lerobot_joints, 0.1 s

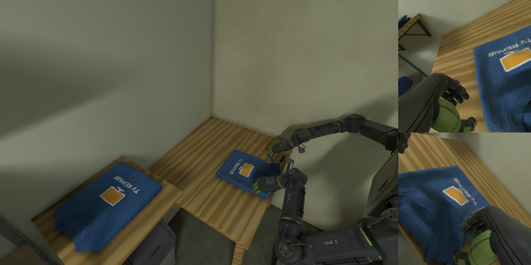R joints 63 49 -80 105 51 -53 36, 503 -149 897, -2 1 -100, 88 47 -1, 36, tips 15 21 124, 21 72 126, 4 73 125, -12 73 122, -28 75 109. L joints 41 29 -63 117 12 -99 91, 460 100 900, 8 -13 -99, -90 -43 -2, 35, tips 15 -22 124, 21 -71 126, 4 -72 125, -12 -72 122, -27 -74 109. Torso joints 471. Base. Camera 276 760 1745, 55 -58 -60, -74 -68 -2
{"right_j1.pos": 63.1, "right_j2.pos": 48.6, "right_j3.pos": -80.4, "right_j4.pos": 105.2, "right_j5.pos": 50.9, "right_j6.pos": -52.6, "right_j7.pos": 35.7, "right_grip.pos": 38, "right_thumb_x.pos": 15.1, "right_thumb_y.pos": 21.3, "right_thumb_z.pos": 124.4, "right_index_x.pos": 21.1, "right_index_y.pos": 72.5, "right_index_z.pos": 125.8, "right_middle_x.pos": 4.1, "right_middle_y.pos": 72.7, "right_middle_z.pos": 125.4, "right_ring_x.pos": -12.4, "right_ring_y.pos": 72.9, "right_ring_z.pos": 121.7, "right_little_x.pos": -27.8, "right_little_y.pos": 74.6, "right_little_z.pos": 109.3, "left_j1.pos": 41.2, "left_j2.pos": 29.4, "left_j3.pos": -62.6, "left_j4.pos": 116.8, "left_j5.pos": 12.1, "left_j6.pos": -99.4, "left_j7.pos": 90.5, "left_grip.pos": 37, "left_thumb_x.pos": 14.9, "left_thumb_y.pos": -21.6, "left_thumb_z.pos": 124.3, "left_index_x.pos": 20.6, "left_index_y.pos": -71.3, "left_index_z.pos": 125.6, "left_middle_x.pos": 4.1, "left_middle_y.pos": -72.0, "left_middle_z.pos": 125.3, "left_ring_x.pos": -12.3, "left_ring_y.pos": -72.2, "left_ring_z.pos": 121.6, "left_little_x.pos": -27.5, "left_little_y.pos": -74.4, "left_little_z.pos": 109.4, "t1.pos": 471.0, "forward.pos": 0.0, "left.pos": 0.0, "turn_left.pos": 0.0}

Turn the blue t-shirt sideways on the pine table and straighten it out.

{"right_j1.pos": 64.3, "right_j2.pos": 49.8, "right_j3.pos": -81.4, "right_j4.pos": 102.7, "right_j5.pos": 59.8, "right_j6.pos": -47.0, "right_j7.pos": 21.9, "right_grip.pos": 38, "right_thumb_x.pos": 15.2, "right_thumb_y.pos": 21.1, "right_thumb_z.pos": 124.4, "right_index_x.pos": 21.0, "right_index_y.pos": 72.4, "right_index_z.pos": 125.9, "right_middle_x.pos": 4.1, "right_middle_y.pos": 72.8, "right_middle_z.pos": 125.3, "right_ring_x.pos": -12.3, "right_ring_y.pos": 72.9, "right_ring_z.pos": 121.6, "right_little_x.pos": -27.7, "right_little_y.pos": 74.8, "right_little_z.pos": 109.3, "left_j1.pos": 41.9, "left_j2.pos": 26.3, "left_j3.pos": -62.4, "left_j4.pos": 114.6, "left_j5.pos": 11.5, "left_j6.pos": -105.2, "left_j7.pos": 95.1, "left_grip.pos": 37, "left_thumb_x.pos": 15.0, "left_thumb_y.pos": -21.4, "left_thumb_z.pos": 124.3, "left_index_x.pos": 20.5, "left_index_y.pos": -71.3, "left_index_z.pos": 125.6, "left_middle_x.pos": 4.1, "left_middle_y.pos": -72.0, "left_middle_z.pos": 125.3, "left_ring_x.pos": -12.3, "left_ring_y.pos": -72.2, "left_ring_z.pos": 121.5, "left_little_x.pos": -27.4, "left_little_y.pos": -74.5, "left_little_z.pos": 109.4, "t1.pos": 469.9, "forward.pos": 0.0, "left.pos": 0.0, "turn_left.pos": 0.0}
